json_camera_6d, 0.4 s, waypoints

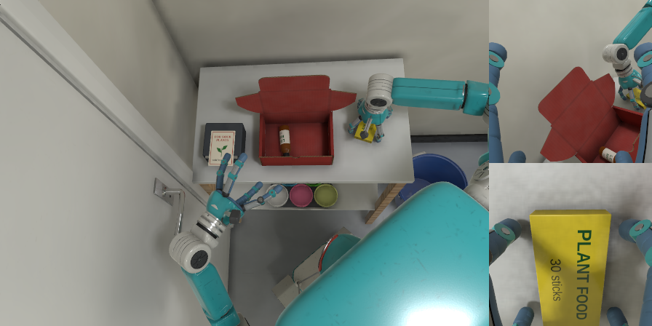R 386 -124 1270, 15 31 94, -36 -87 34, 106, tips 0 -60 123, 59 0 123, 0 59 123, -60 0 123. L 15 22 902, 60 -77 21, 76 47 -46, 126, tips 0 73 123, 73 0 123, 0 -73 123, -73 0 123. Base. Camera 1228, -14 -31 -94
{"right": {"position": [0.386, -0.124, 1.270], "rotation": [-0.920, 0.391, 0.017, -0.362, -0.868, 0.340], "gripper": 0.106, "thumb": [0.000, -0.060, 0.123], "index": [0.059, 0.000, 0.123], "middle": [0.000, 0.059, 0.123], "ring": [-0.060, 0.000, 0.123]}, "left": {"position": [0.015, 0.022, 0.902], "rotation": [-0.254, -0.437, -0.863, 0.756, 0.466, -0.459], "gripper": 0.126, "thumb": [0.000, 0.073, 0.123], "index": [0.073, 0.000, 0.123], "middle": [0.000, -0.073, 0.123], "ring": [-0.073, 0.000, 0.123]}, "base": [0.000, 0.000, 0.000]}

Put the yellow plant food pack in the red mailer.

{"right": {"position": [0.387, -0.124, 1.270], "rotation": [-0.920, 0.391, 0.018, -0.362, -0.869, 0.338], "gripper": 0.085, "thumb": [0.000, -0.046, 0.123], "index": [0.047, 0.000, 0.123], "middle": [0.000, 0.046, 0.123], "ring": [-0.048, 0.000, 0.123]}, "left": {"position": [0.015, 0.022, 0.902], "rotation": [-0.254, -0.436, -0.863, 0.756, 0.467, -0.459], "gripper": 0.126, "thumb": [0.000, 0.073, 0.123], "index": [0.073, 0.000, 0.123], "middle": [0.000, -0.073, 0.123], "ring": [-0.073, 0.000, 0.123]}, "base": [0.000, 0.000, 0.000]}
